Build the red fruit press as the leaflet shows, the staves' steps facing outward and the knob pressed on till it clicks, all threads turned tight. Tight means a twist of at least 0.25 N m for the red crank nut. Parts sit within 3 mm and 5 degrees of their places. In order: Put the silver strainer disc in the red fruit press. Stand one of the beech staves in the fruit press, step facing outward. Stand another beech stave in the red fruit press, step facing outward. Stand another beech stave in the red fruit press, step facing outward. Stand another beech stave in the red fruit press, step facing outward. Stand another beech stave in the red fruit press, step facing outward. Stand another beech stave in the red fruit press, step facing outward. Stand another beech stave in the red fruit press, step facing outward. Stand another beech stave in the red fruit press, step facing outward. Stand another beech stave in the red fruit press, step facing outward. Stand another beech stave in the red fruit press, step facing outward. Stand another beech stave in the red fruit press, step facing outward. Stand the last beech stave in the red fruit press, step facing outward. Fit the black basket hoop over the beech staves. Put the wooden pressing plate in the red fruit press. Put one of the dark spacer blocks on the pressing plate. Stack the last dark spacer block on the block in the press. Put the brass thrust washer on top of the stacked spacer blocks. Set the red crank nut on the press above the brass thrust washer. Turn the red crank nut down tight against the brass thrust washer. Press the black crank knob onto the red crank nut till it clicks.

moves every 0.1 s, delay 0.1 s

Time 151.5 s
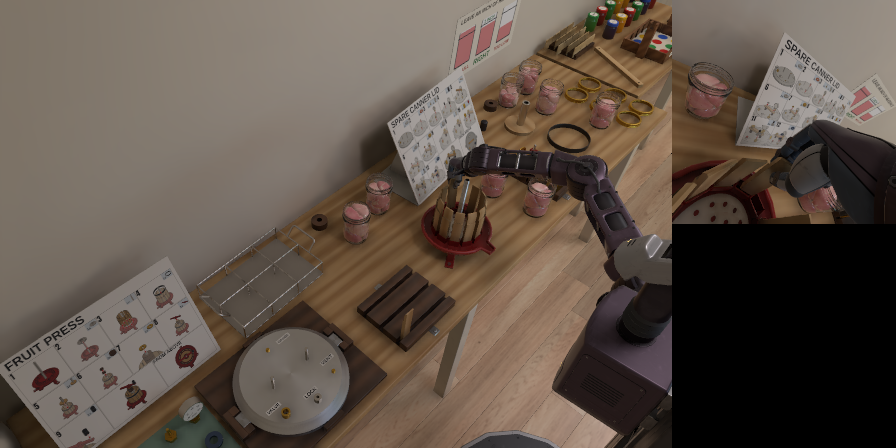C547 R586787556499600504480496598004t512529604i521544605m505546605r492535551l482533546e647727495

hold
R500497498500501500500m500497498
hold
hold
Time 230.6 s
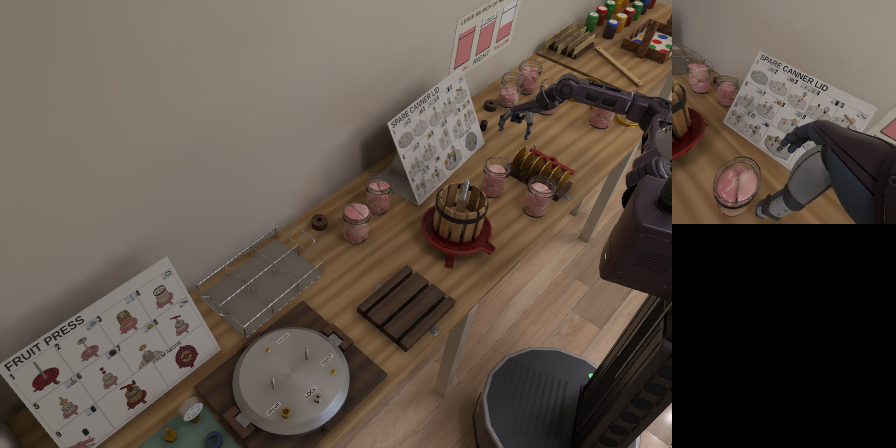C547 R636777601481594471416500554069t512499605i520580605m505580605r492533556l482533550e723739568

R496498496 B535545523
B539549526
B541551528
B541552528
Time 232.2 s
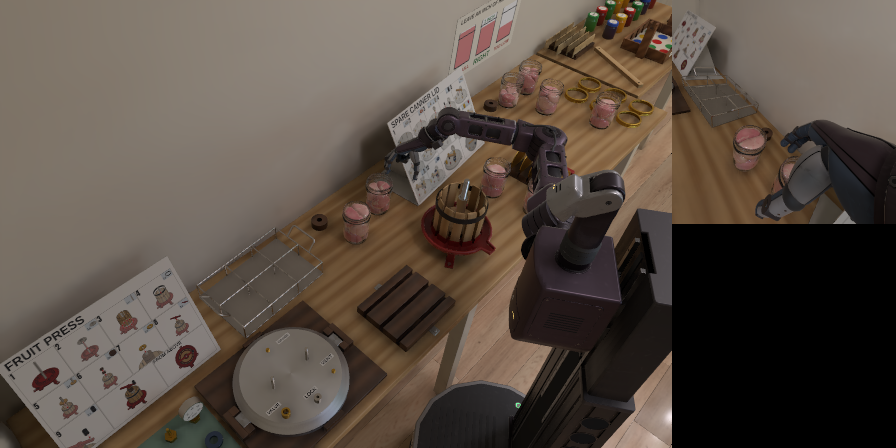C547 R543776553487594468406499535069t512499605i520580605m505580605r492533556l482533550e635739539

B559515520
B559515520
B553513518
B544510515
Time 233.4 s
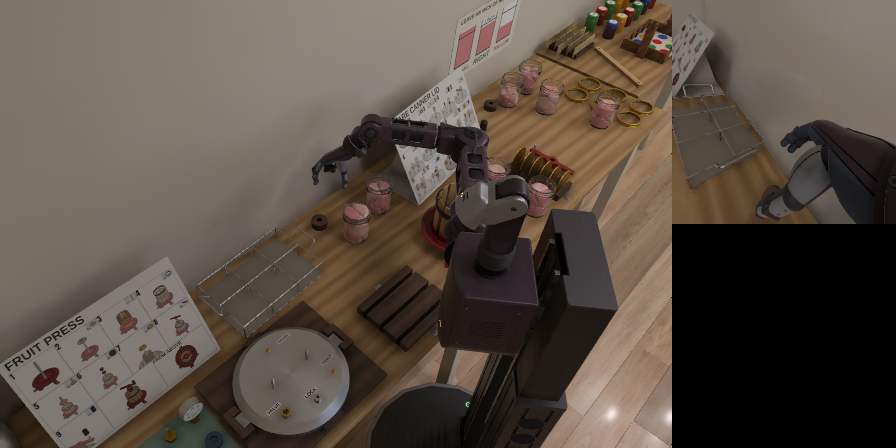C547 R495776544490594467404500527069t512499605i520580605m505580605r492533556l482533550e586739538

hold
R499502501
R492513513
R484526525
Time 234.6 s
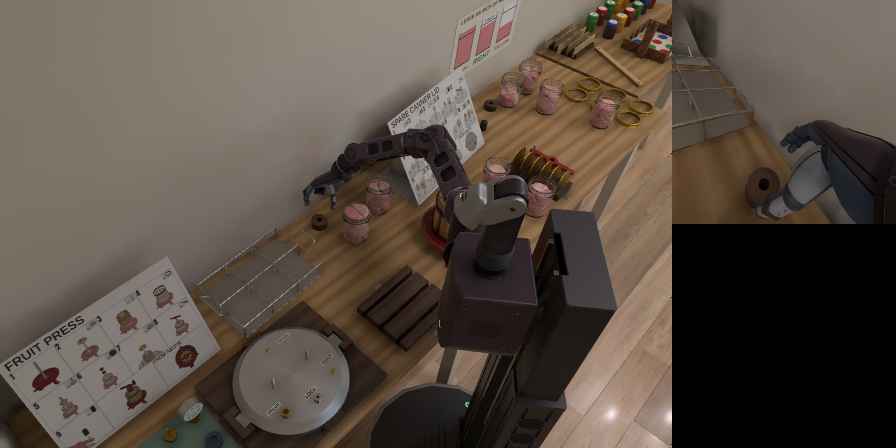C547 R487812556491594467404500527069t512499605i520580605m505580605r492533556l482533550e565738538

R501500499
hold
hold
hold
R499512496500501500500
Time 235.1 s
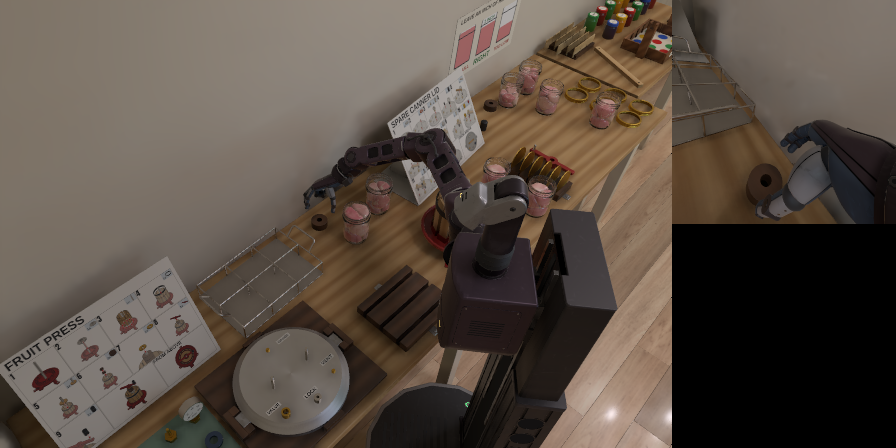C547 R487814556490594467404500527069t512499605i520580605m505580605r492533556l482533550e565741538

R497523493
R497528494e490519496
R499525497e493520496
R501519499
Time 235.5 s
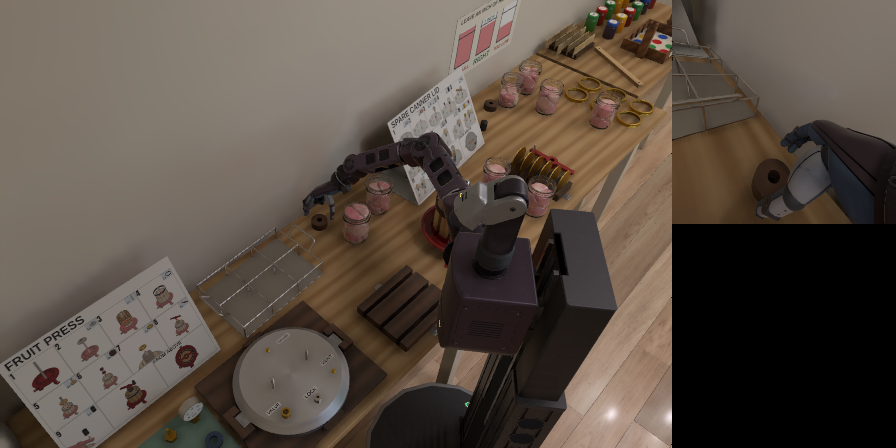C547 R486821555490594467404500528069t512499605i520580605m505580605r492533556l482533550e562745537

R501512499
R501506499
hold
hold
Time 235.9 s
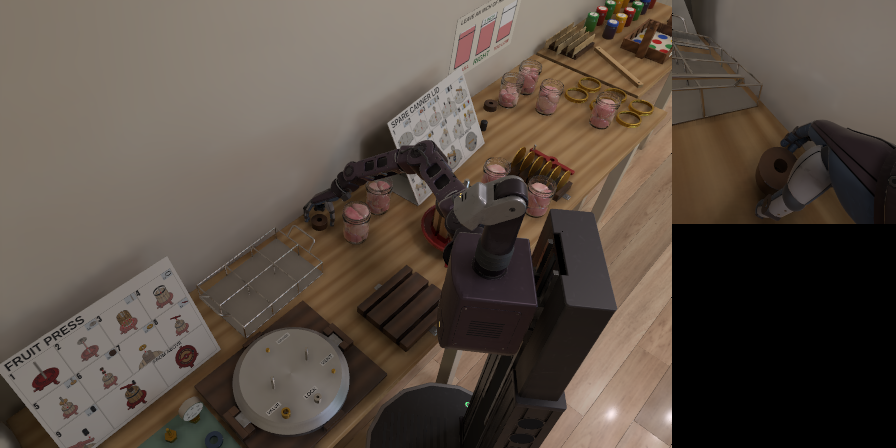C547 R486827555490594467404500528069t512499605i520580605m505580605r492533556l482533550e560749536

hold
Rt500505500i500495500m500495500
hold
Rt500505500i500496500m500495500
Rt500505500i500495500m500495500
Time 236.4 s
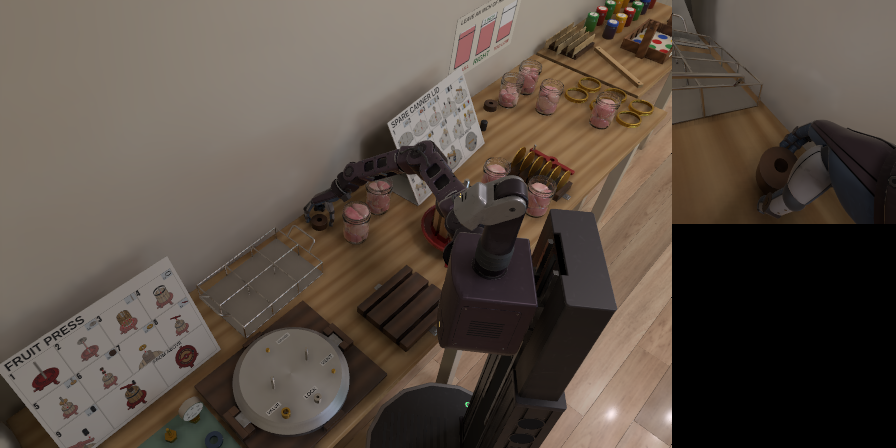C547 R486827555490594467404500528061t513502605i520576605m505576605r492533556l482533550e560749536

Rt500505500m500495500
Rt500504500i500495500m500495500
Rt500504500i500495500m500495500
Rt500504500i500495500m500495500
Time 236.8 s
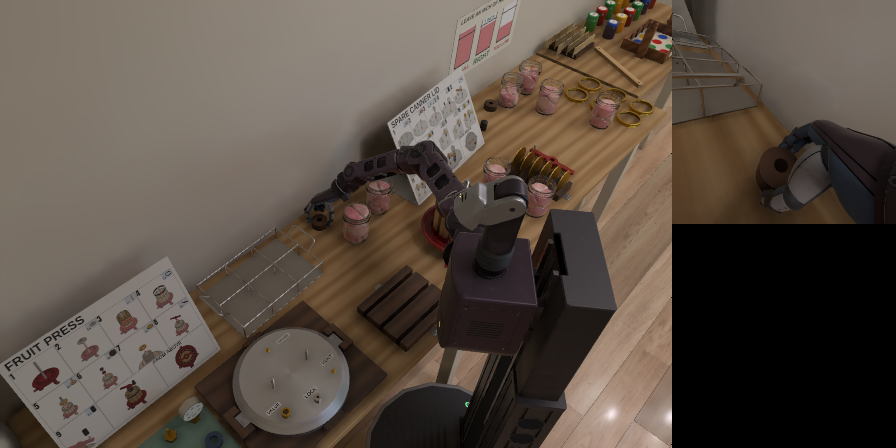C547 R486827555490594467404500528049t513508605i520570605m505570605r492533556l482533550e560749536

Rt500504500i500495500m500495500
Rt500500499i499500500m501500500
Rt500505500i499499500m500499500r500500499
Rr500500498l500500498
R500495499t500506500i500497499m500497499r500500497
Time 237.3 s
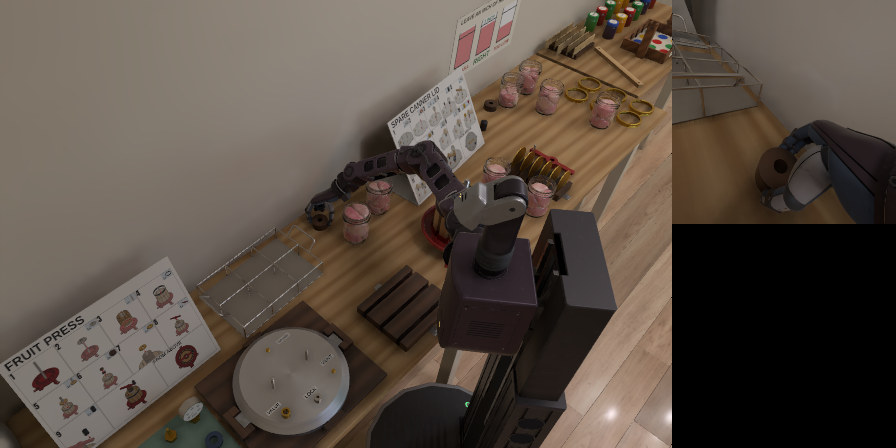C547 R486827555490594467404500528046t513509604i520567606m505567605r492533556l482533550e560749536

R500488499i500497500
R500482499r500501498l500501498
R500477499
R501480498
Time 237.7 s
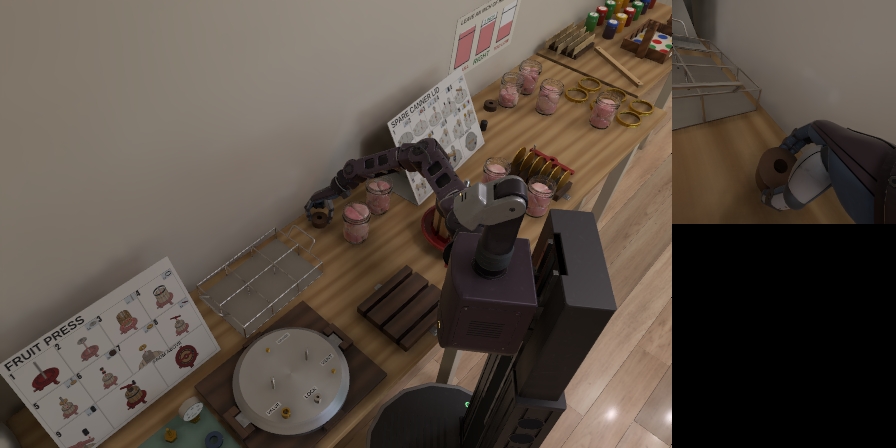C547 R486824555490594467404500528045t512510605i520567606m505567605r492534553l482533547e562747537

R501488499
hold
hold
hold
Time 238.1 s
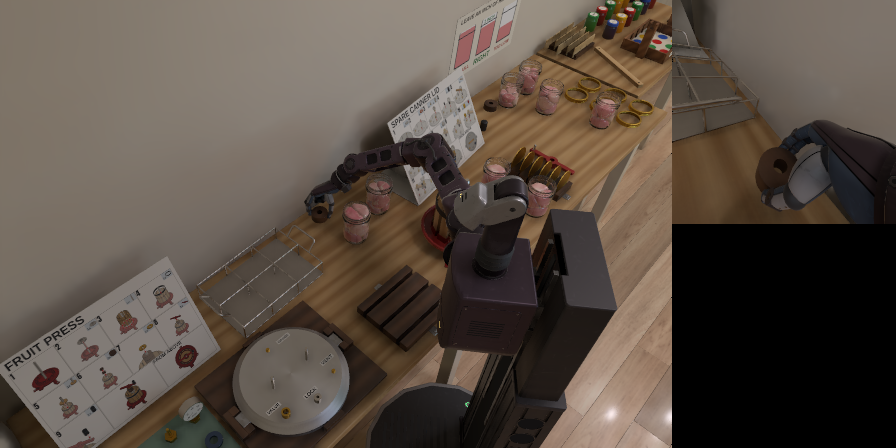C547 R486818555490594467404500528045t512509605i520567606m505567605r492534552l482534546e564744538

R506480491
R511460483
R515449479
R516449478
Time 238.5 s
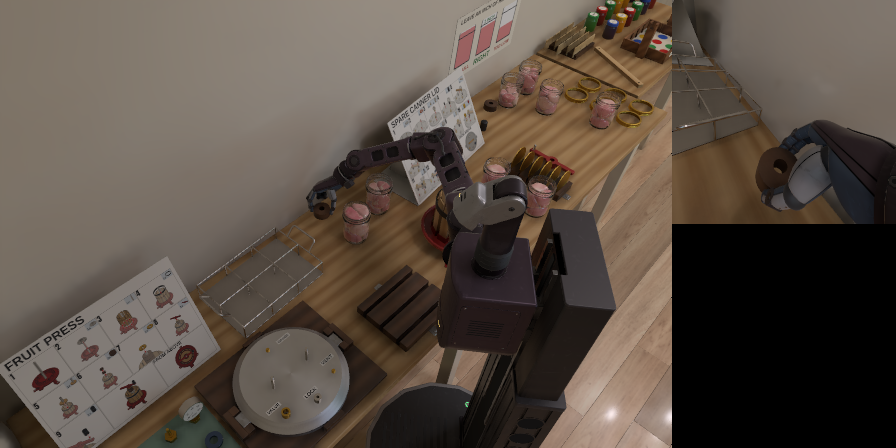C547 R489809551490594467404500528045t512509605i520567606m505567605r492534552l482534546e570740539

R515450479
R513454481
R508470487
R503488494
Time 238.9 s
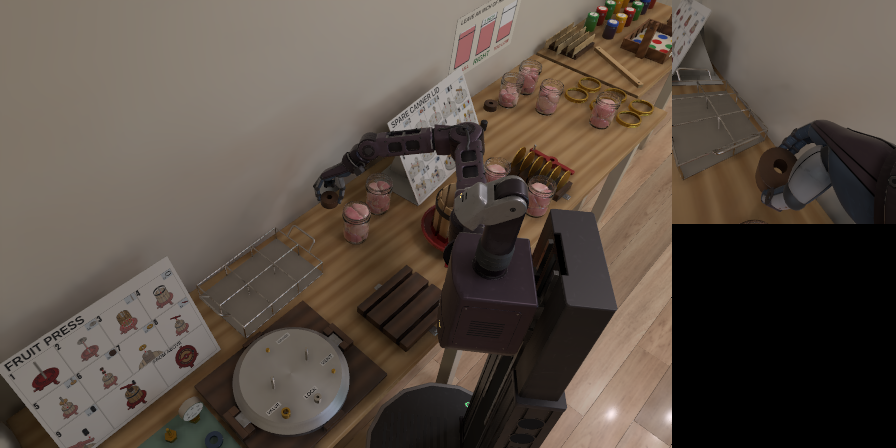C547 R495789543490594468404499528045t512509604i520567606m505567605r492534552l482534546e584735538

R500498498
hold
hold
B499500497
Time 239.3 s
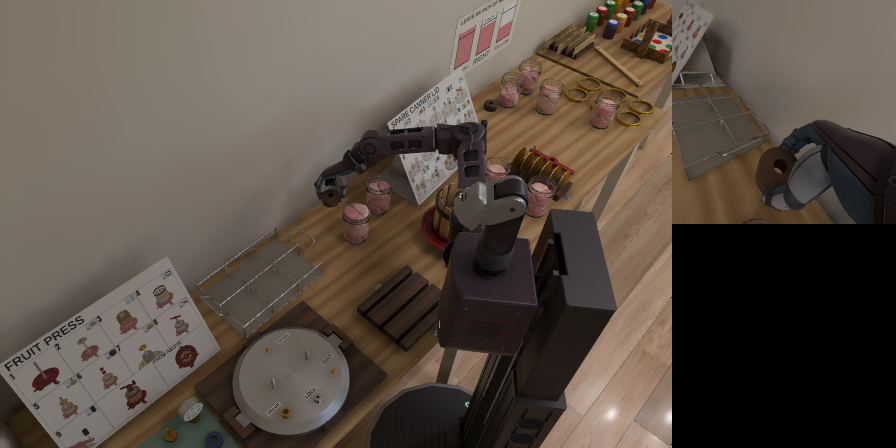C547 R495788543490594467404500528045t512509604i520567606m505567605r492534552l482534546e586735538

B498499489
B495497477
B493495464
B490494452
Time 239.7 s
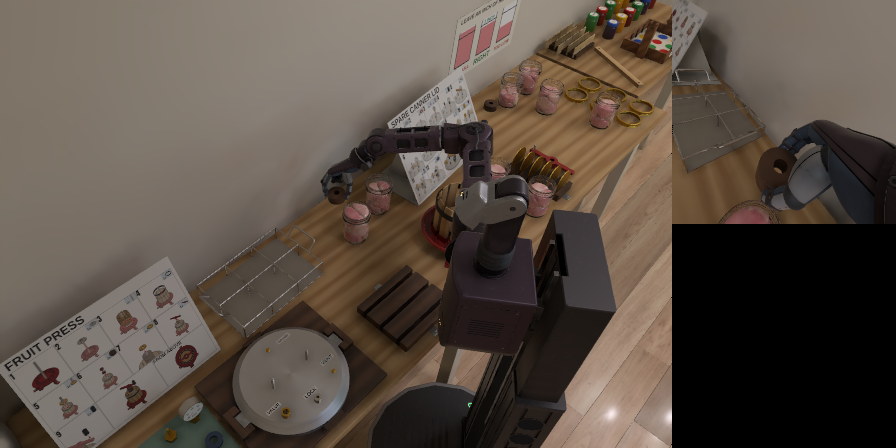C547 R499788546489594467405500531045t512509604i520567606m505567605r492534552l482534546e591735538

B488494441
B487493434
B486492428
B484491422
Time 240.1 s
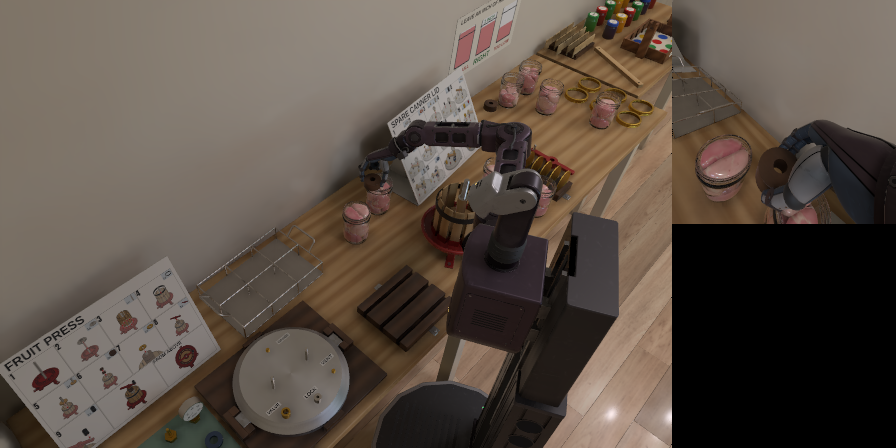C547 R526788560484594469411500546045t512509604i520567606m505567605r492534552l482534546e615735538

B483491419
B484492421
B485492422
B485492427
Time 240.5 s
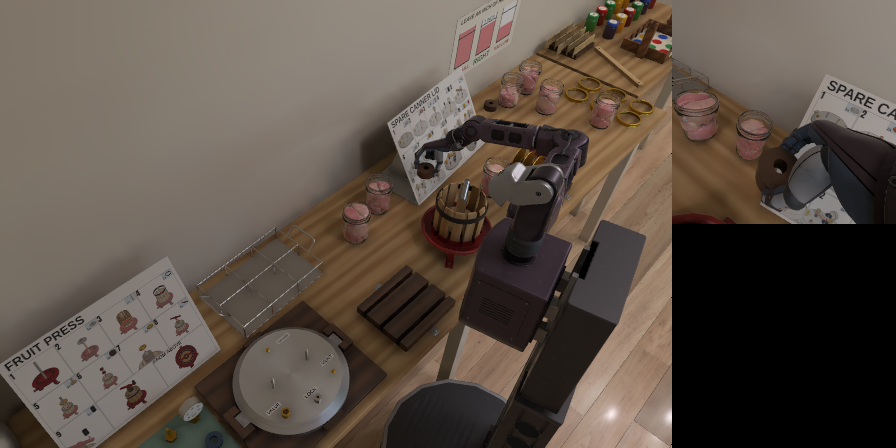C547 R573788573477594474426500567045t512509604i520567606m505567605r492534552l482534546e649735530

B486492432
B488493441
B490495449
B492496461
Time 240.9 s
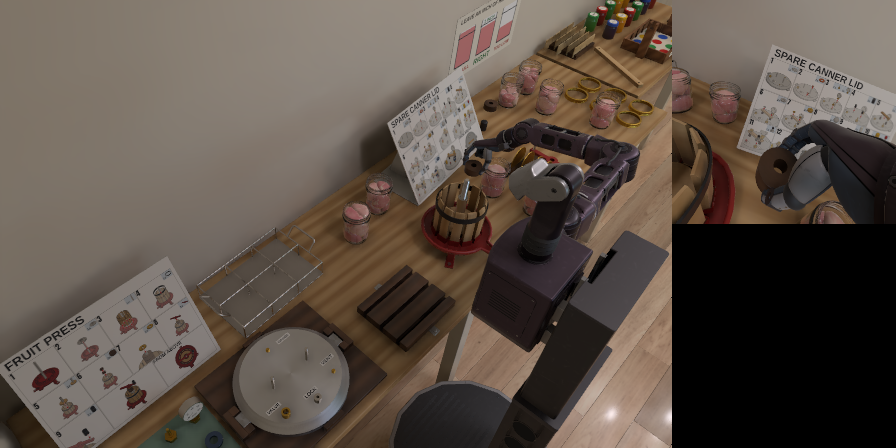C547 R608788575472594479440500580045t512509604i520567606m505567605r492534552l482534546e676735518

B495497473
B498498486
hold
hold
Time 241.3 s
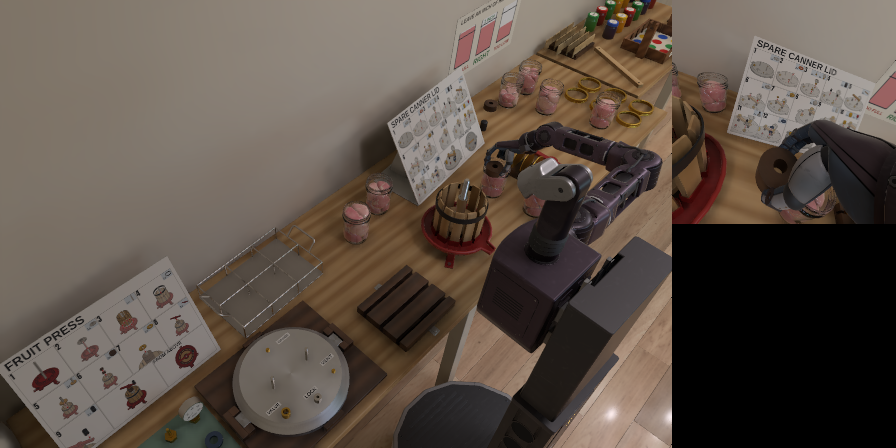C547 R621788573471594481445500584045t512509604i520567606m505567605r492534552l482534546e686735511

hold
hold
hold
R481489497500488500500
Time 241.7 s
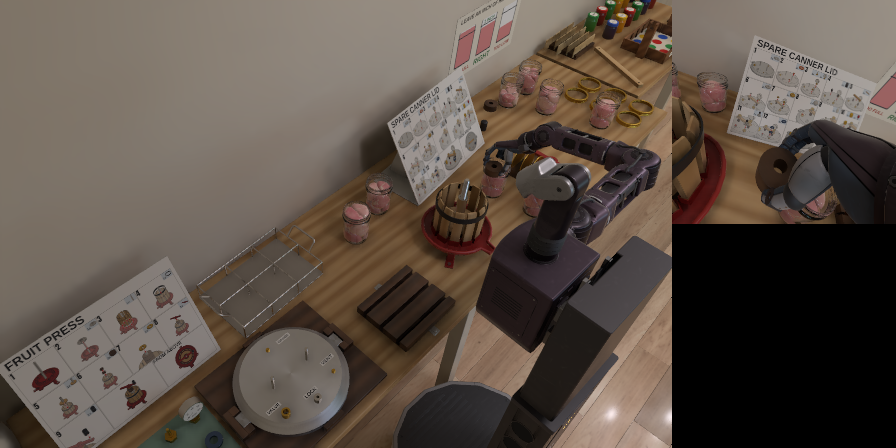C547 R620788574471594481445500584045t512509604i520567606m505567605r492534552l482534546e686735511

R463477494500477500500
R452468489500470501500t502505500i501498500r500500499
R454467482499471501500
R462463470499476501500
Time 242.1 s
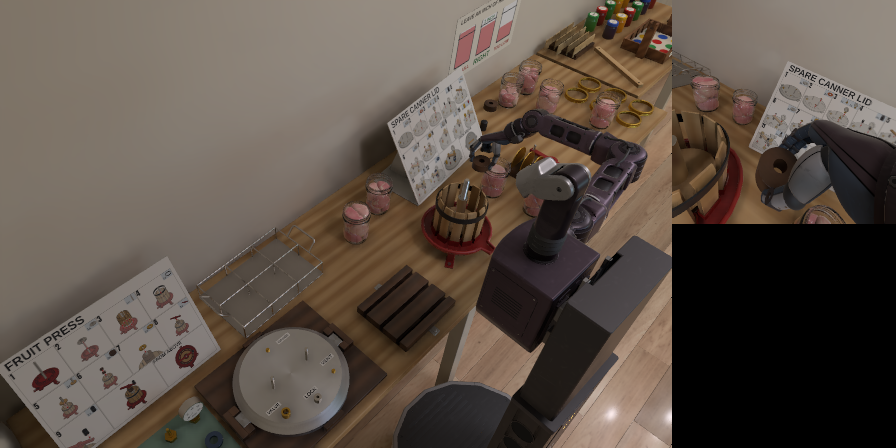C547 R606779570478594473422499563045t513509605i520567606m505567605r492534551l482534546e680735517

R471459458500481500500
R479458451500485500500
R482460449500487501500t499505499m499498500
R482463449499488501500
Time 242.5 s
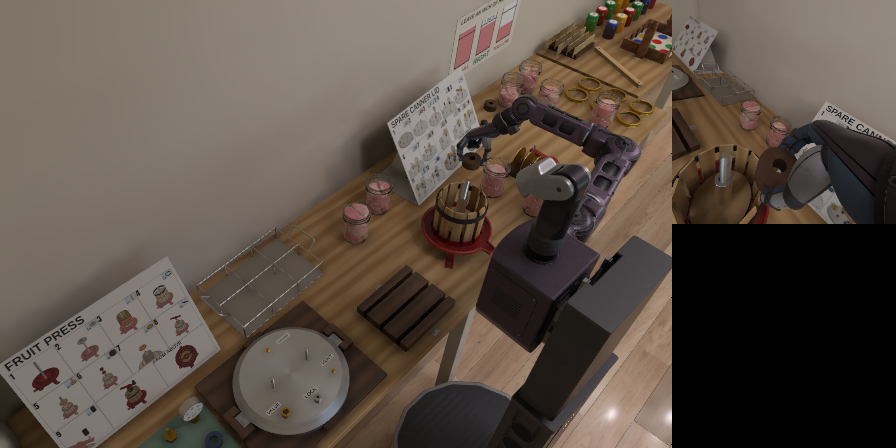C547 R595763554485594468408499540045t514509605i521567606m505567605r492534551l482534546e676733521

R483471453499489500500
R489496469499493500500
R494520485499497500500
R499522496
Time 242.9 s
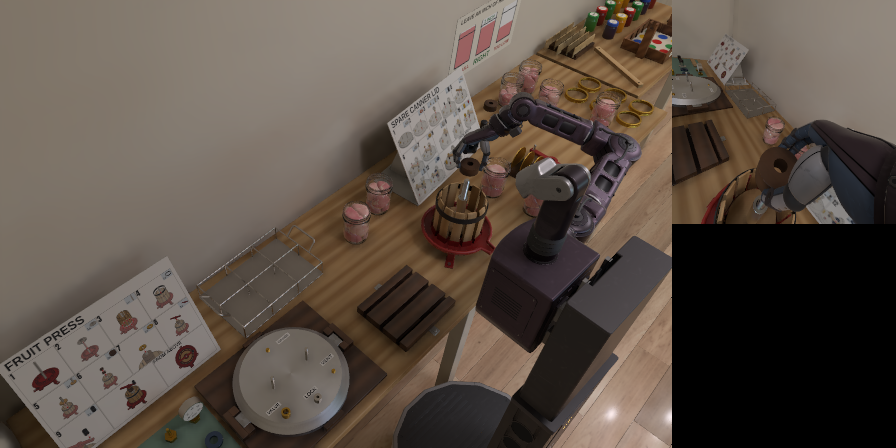C547 R590755539489594466404499528045t513510604i521567606m505567605r492534551l482534546e675732521

hold
R499501499
hold
hold
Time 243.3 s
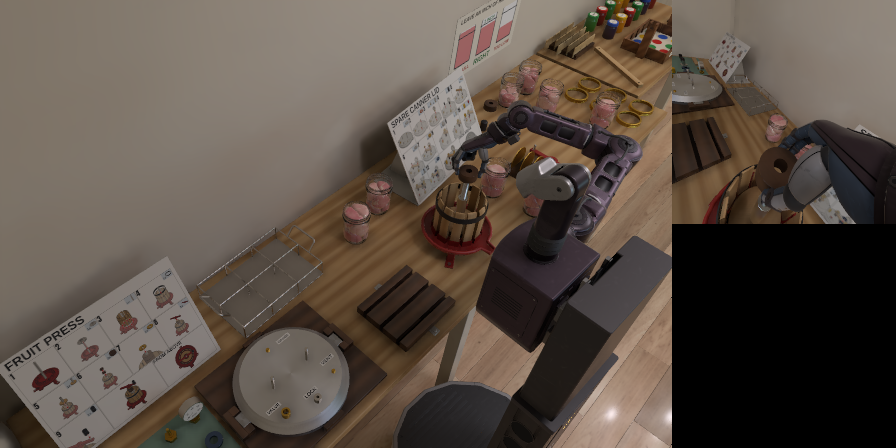C547 R590761538489593466404499528045t513510604i521567606m505567605r492534551l482534546e676733521

hold
R503500503501500501500
R505500506503500501500
R504500505
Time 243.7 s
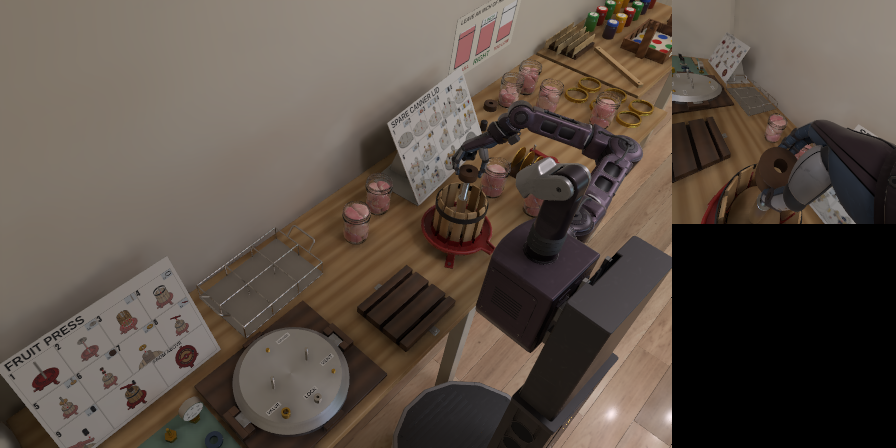C547 R590761539489593466404498528045t513510604i521567606m505567605r492534551l482534546e676733520

hold
hold
hold
R499505499
R499511499
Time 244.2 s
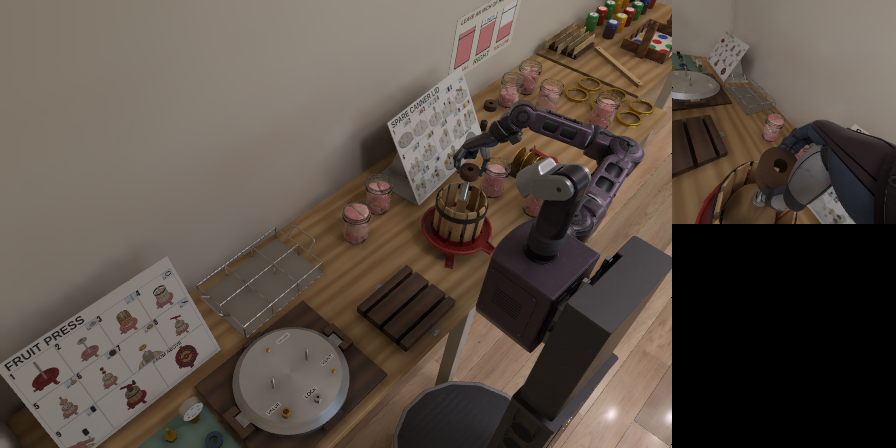C547 R591761540488594468404498528045t513510604i521567606m505567605r492534551l482534546e677733520

R499517499499500500500
R499521499
R499532500
R500541499
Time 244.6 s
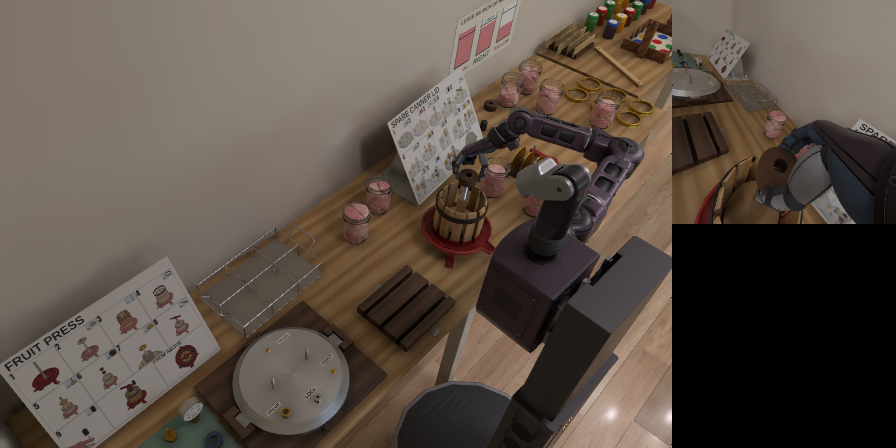C547 R591767540488594467404498528045t513510604i521567606m505567605r492534551l482534546e677734519

R500537499
R500523499
R499510500
hold
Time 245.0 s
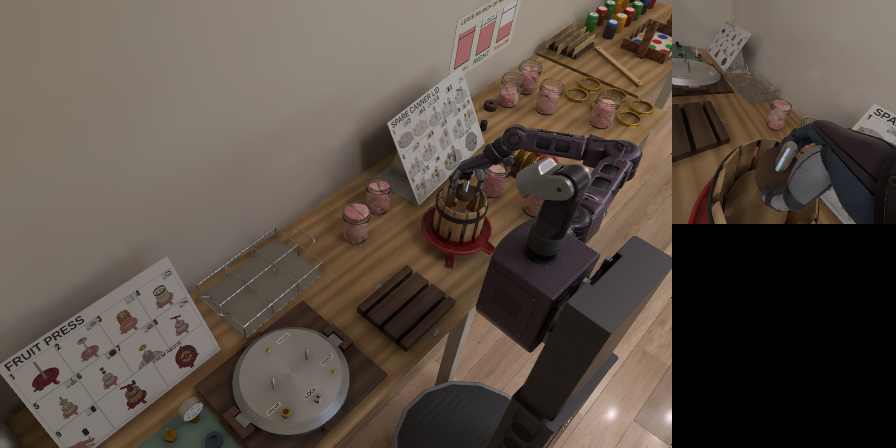C547 R591780540488594467404498528045t513510604i521567606m505567605r492534551l482534546e677735519

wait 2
Rt500502500i499499500m500498500
Rt501500500i500499500m500499500
Rt500498500i500502500m500502500
Rt500496500i501505500m500505500
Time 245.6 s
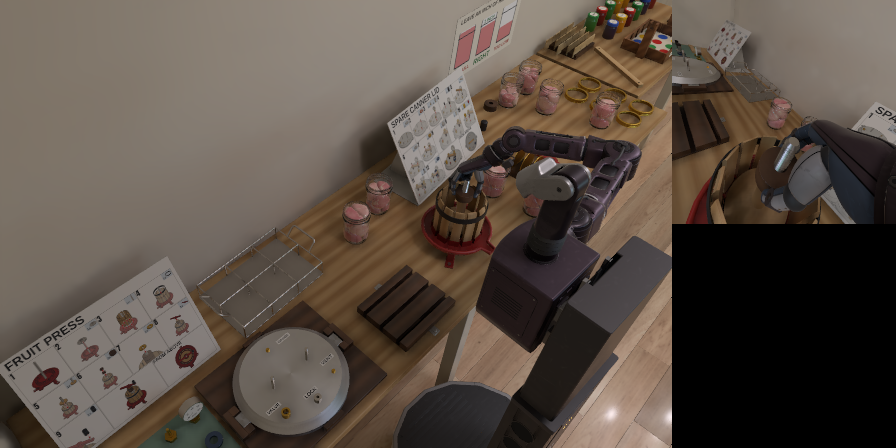C547 R591782540488594467404498528046t513509604i520567606m505567605r492534551l482534546e677736520

Rt500491500i500511500m500510500r500500501l500500501
Rt500493501i500509500r500500502
Rt500496500i499505499r500500503l500500501
Rr500500502l500500501
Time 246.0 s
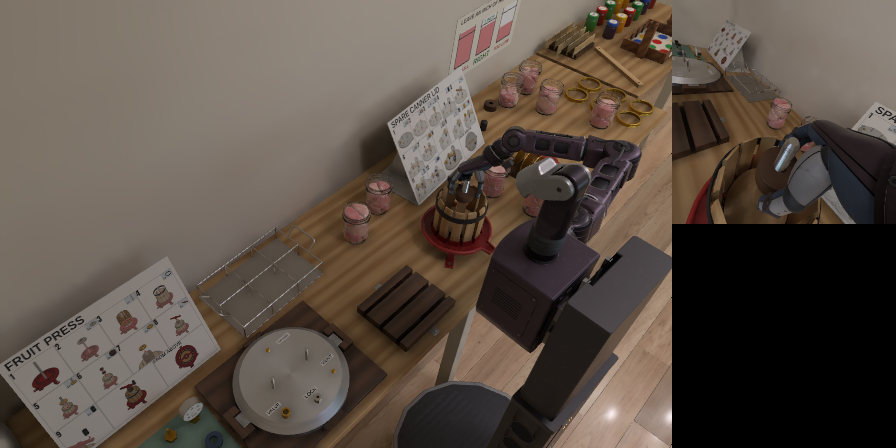C547 R591782540488594467404498528060t513503604i521576606m505575606r492534552l482534547e677736519

Rr500500502l500500501
Rm501500500l501499502
R499487499r500500501
R499466499l500500501
R498461508l500500501
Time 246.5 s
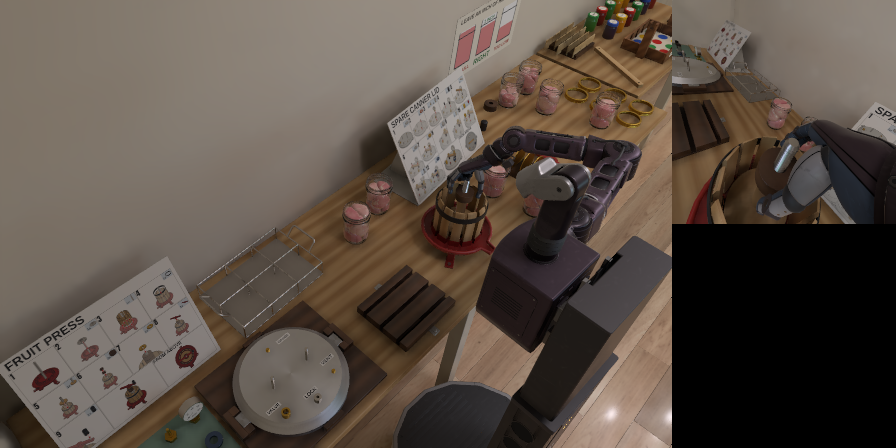C547 R591780540488594467404498528064t513501604i520578605m505578605r492534555l482533549e677735519

R495475525
R493496541
R491513549
R493516540
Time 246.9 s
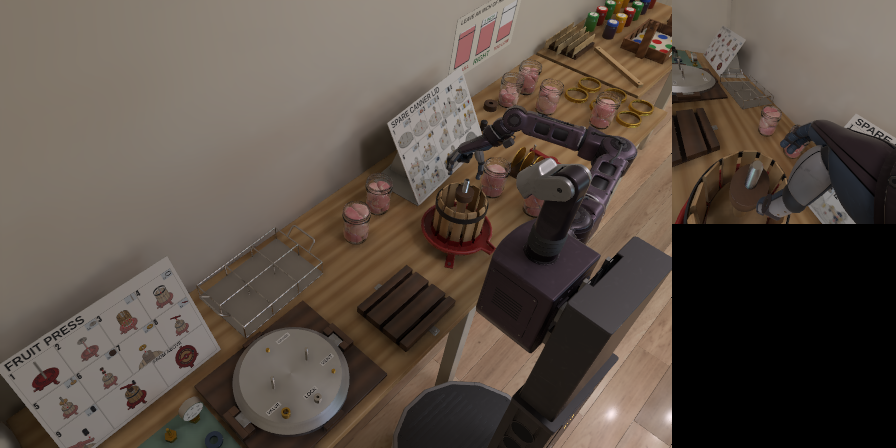C547 R590770546488594467404498528064t513501604i520578605m506578605r492534555l482533550e673735523

R496510520501500500500
hold
hold
hold
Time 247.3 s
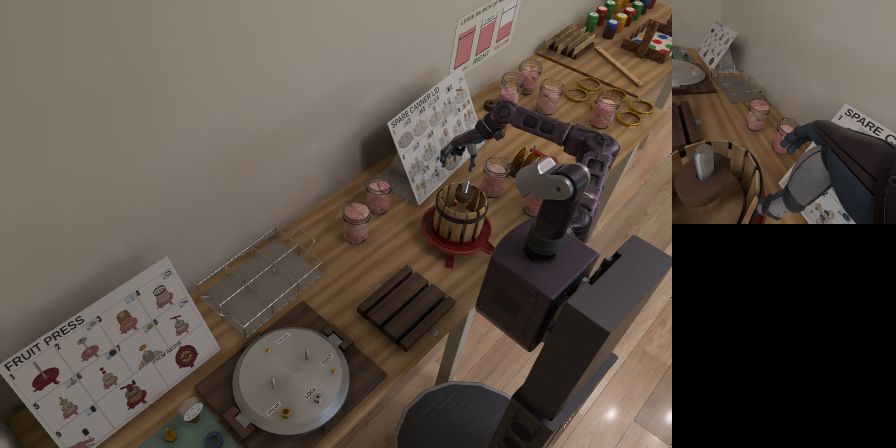C547 R588774560488594467404498527064t513501604i520578605m506578605r492534555l482533550e667736527

hold
B498497502
B493488507
B487475515
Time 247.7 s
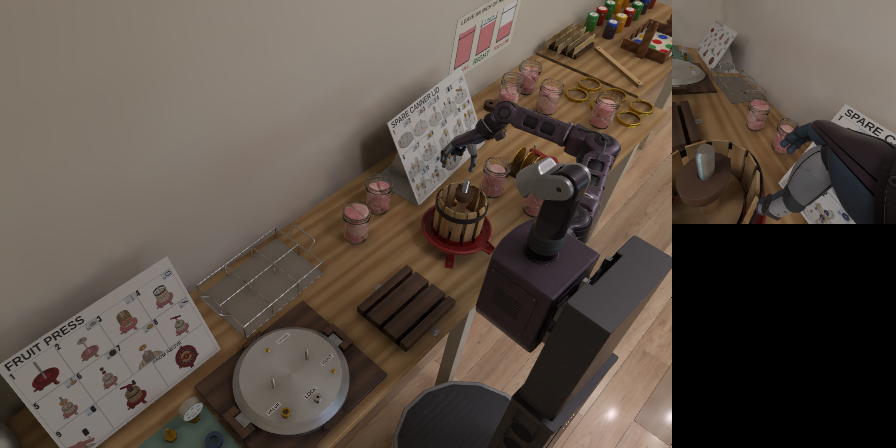C547 R588774560488594467404498527064t513501604i520578605m506578605r492534555l482533550e667736527

B480462522
B476453527
B474448529
B473448530
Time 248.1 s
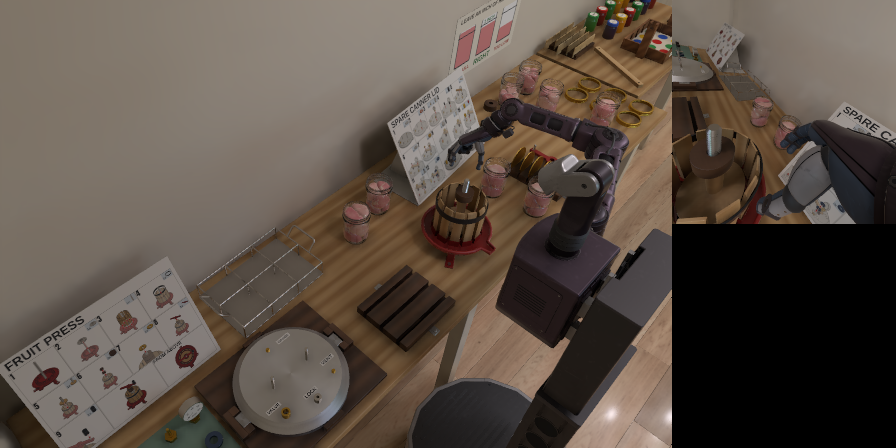C547 R596774562490594467402498522064t513501604i520578605m506578605r492534555l482533550e676736534

B475453528
B480461523
B486473516
B493486508
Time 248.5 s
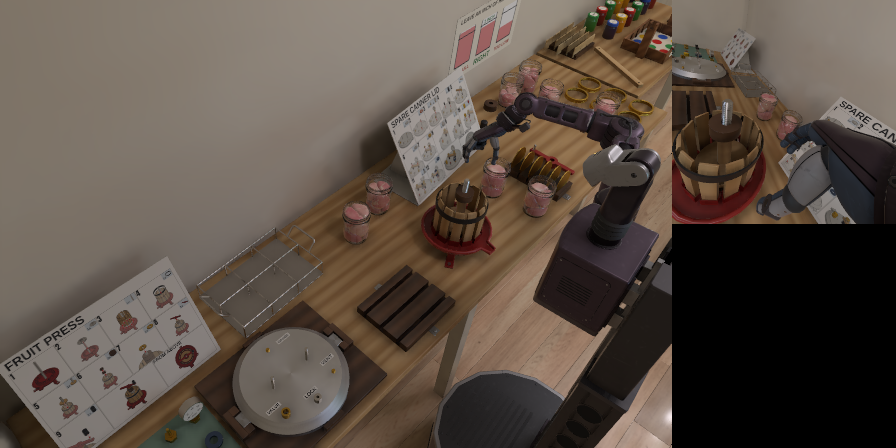C547 R607774566493594466401497514064t513501604i520578605m506578605r492534555l482533550e688736545

B498494504
B499491505
B497481511
B495471517
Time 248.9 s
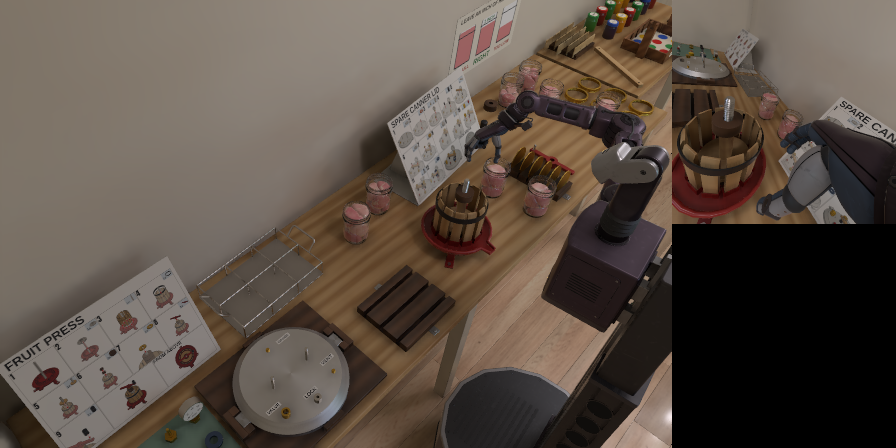C547 R607774567494594466401498512064t513501604i520578605m506578605r492534555l482533550e691736548

B494462522
R501500500 B493455525
B493449529
B492444532
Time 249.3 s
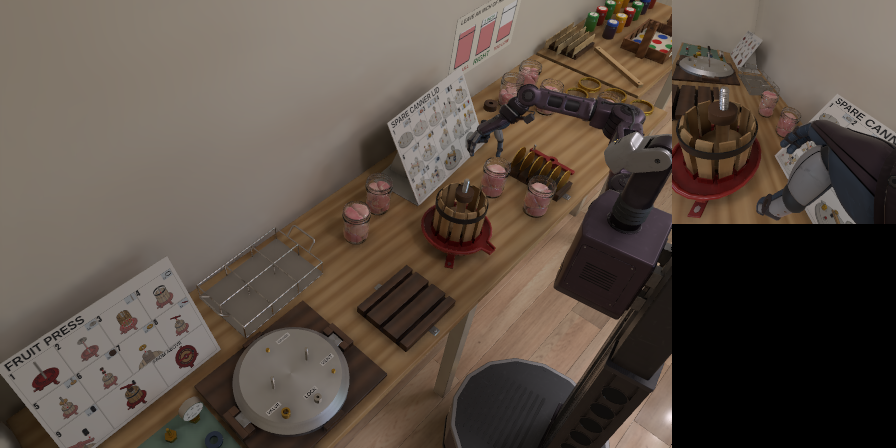C547 R611774575496594466400498506064t513501604i520578605m506578605r492534555l482533550e695736561

B492442533
B492440534
B492440534
B492441534
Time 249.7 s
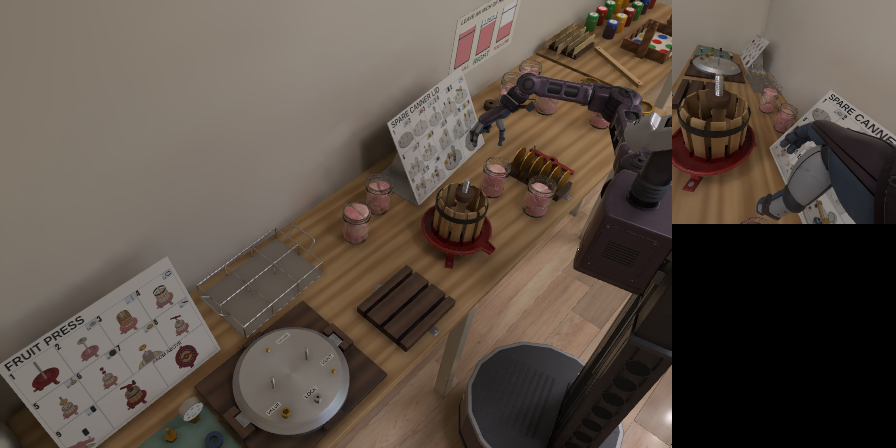C547 R615774586498594465400498498064t513501604i520578605m506578605r492534555l482533550e700736581

B492446531
B493451528
B494458524
B495465520
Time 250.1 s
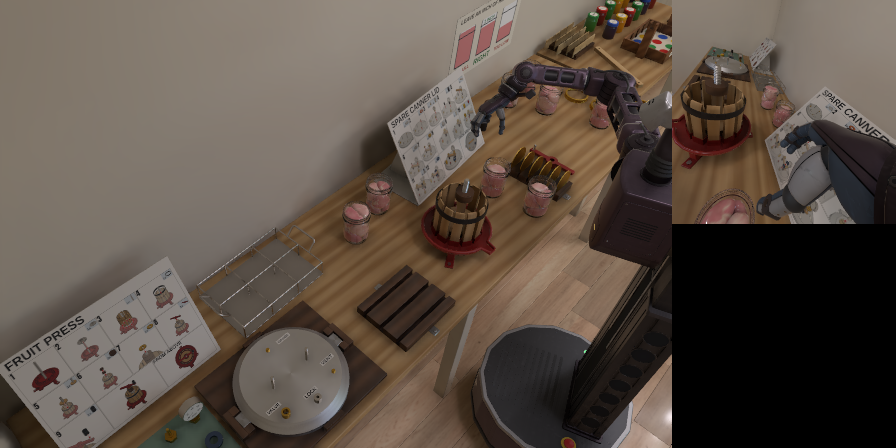C547 R618775599502594465401497488064t513501604i520578605m506578605r492534555l482533550e703736601

B496473516
B497482510
B499491505
B500493503
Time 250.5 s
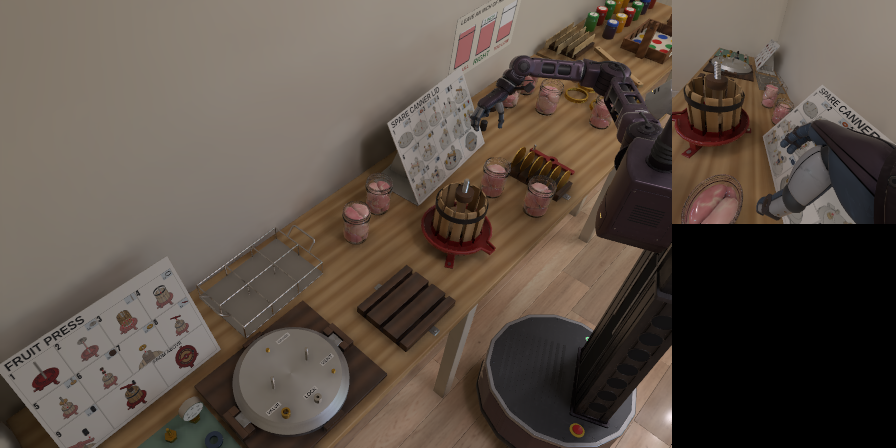C547 R619775606504594465401497483064t513501604i520578605m506578605r492534555l482533550e704736612

B502486507
B503474513
B505462518
B506452522
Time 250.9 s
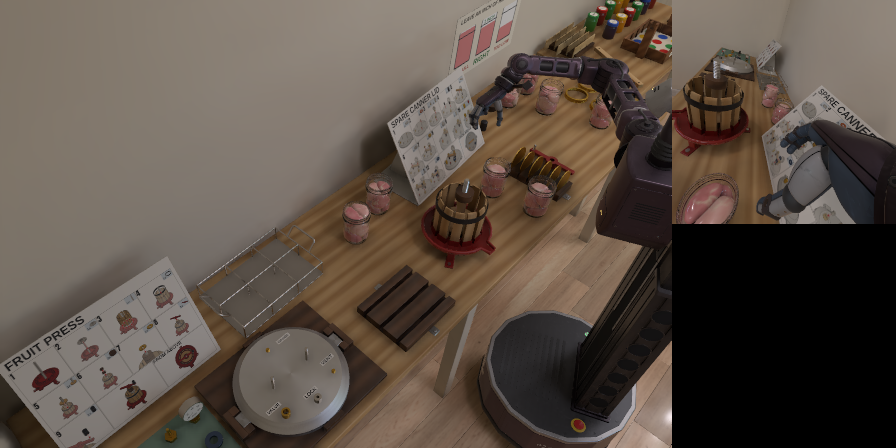C547 R618774609504594466402498481064t513501604i520578605m506578605r492534555l482533550e703736617

B507447524
B508446525
B508447525
B507452523
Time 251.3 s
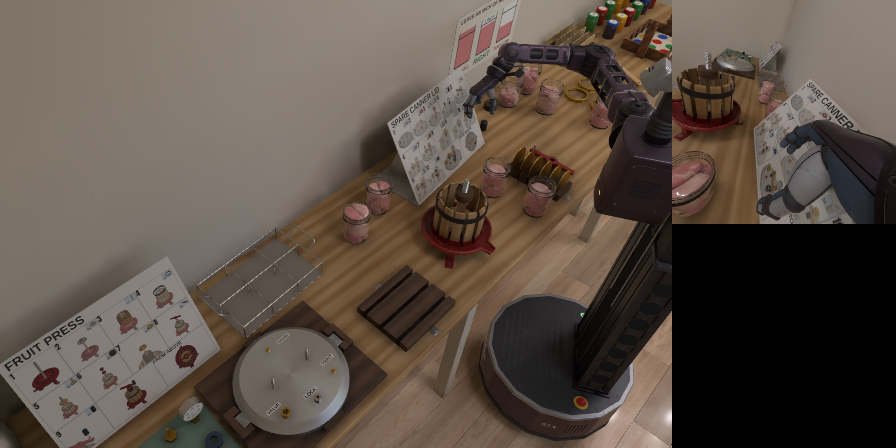C547 R616775623506594466403498475064t513501604i520578605m506578605r492534555l482533550e700736638

B505460519
B504470514
B502481509
hold
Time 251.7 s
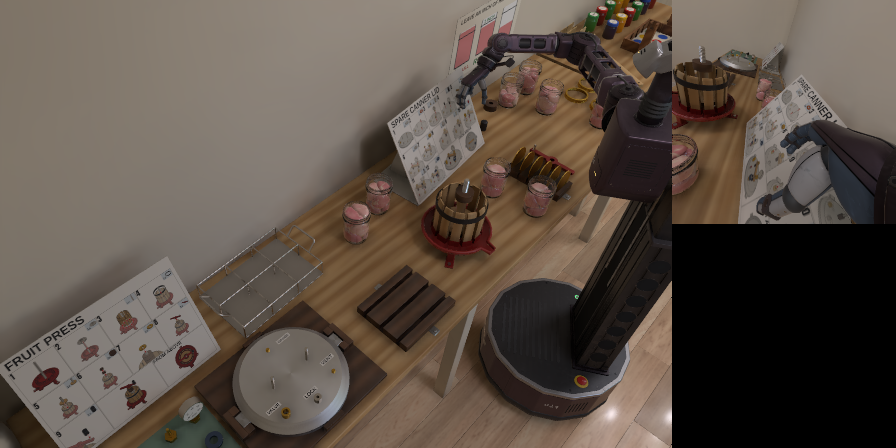C547 R612775638509594466405498469064t513501604i520578605m506578605r492534555l482533550e696736655

hold
hold
hold
hold
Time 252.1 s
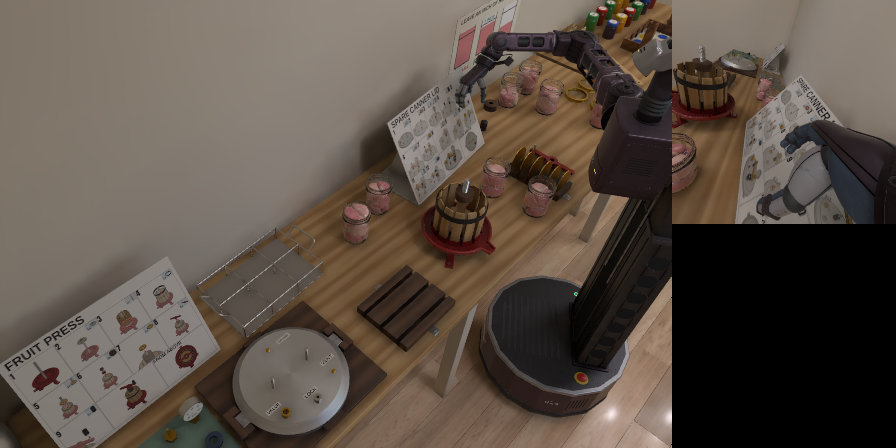C547 R612774638509594467405498468064t513501604i520578605m506578605r492534555l482533550e695736657

hold
hold
hold
R519509511506508498500
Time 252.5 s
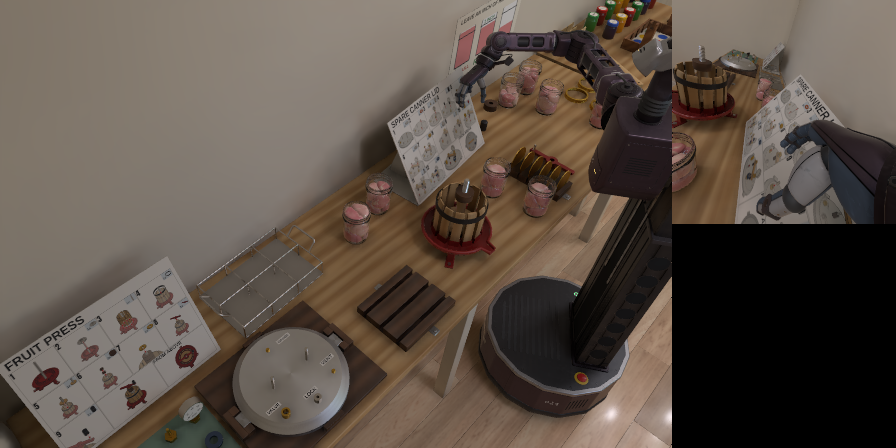C547 R612775639509594466405498468064t513501604i520578605m506578605r492534555l482533550e695736657

R538519524513516495500
R549524532516520494500
R546525534517521494500
R538526539517521494500
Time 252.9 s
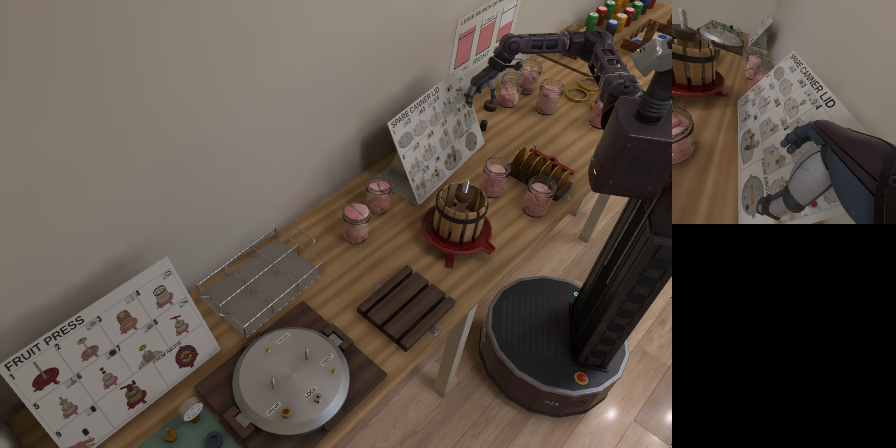C547 R621780645509597476402505482064t513501604i520578605m506578605r492534555l482533550e709735656

R529526543517521494500
R521527548517522494500
R516527551518522494500
R514528553518522493500
